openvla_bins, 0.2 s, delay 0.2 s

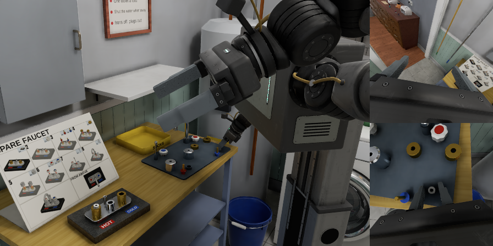R 173 116 1683, -56 68 47, 33 -34 88, 34. L -27 -27 469, -88 46 9, -12 -41 91, 110. Base. Camera 758, 2 -93 -37

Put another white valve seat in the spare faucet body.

128 128 128 128 128 128 0 128 128 128 128 128 128 255 128 128 128
